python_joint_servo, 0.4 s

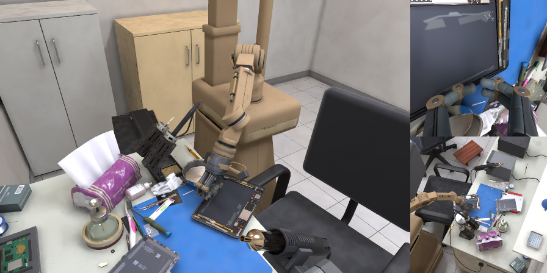R joints 42 62 65 -39 32 40, 402 -383 764, 19 -50 -85, 34 -78 53, 6, tips 0 -11 108, 10 9 109, -10 10 109. Torso joints 335. Camera 892 -659 1337, -73 40 -55, 49 87 0
arm.servo_j([0.736, 1.076, 1.129, -0.680, 0.566, 0.706])
arm.gripper.move(0.006)
arm.move_thumb(0.000, -0.011, 0.108)
arm.move_index(0.010, 0.009, 0.109)
arm.move_middle(-0.010, 0.010, 0.109)
torso.move(0.335)

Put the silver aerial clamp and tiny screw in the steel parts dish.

arm.servo_j([0.731, 1.068, 1.097, -0.637, 0.615, 0.611])
arm.gripper.move(0.015)
arm.move_thumb(0.000, -0.017, 0.110)
arm.move_index(0.010, 0.012, 0.109)
arm.move_middle(-0.010, 0.013, 0.109)
